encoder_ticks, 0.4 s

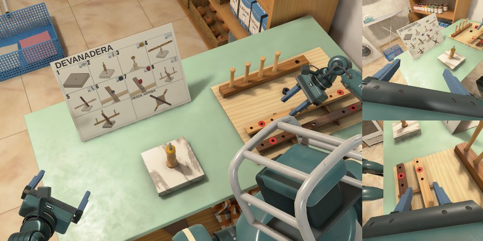R joints 42 63 -38 85 -68 82 -74, 476 -309 91, 7 70 -71, 100 -9 0, 52. L joints -8 60 63 116 103 -91 140, 359 439 336, 76 -44 -48, -63 -69 -36, 110. Torso joints 346. Base. Camera -190 323 1291, 53 -19 -83, -39 -92 -4
2530,2760,1613,3015,1278,2978,1208,52,1956,2734,2770,3373,3222,1014,3638,110,346,0,0,2048

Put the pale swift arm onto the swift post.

2582,2738,1608,2773,1268,3126,987,52,1956,2734,2770,3373,3221,1014,3638,110,346,0,0,2048
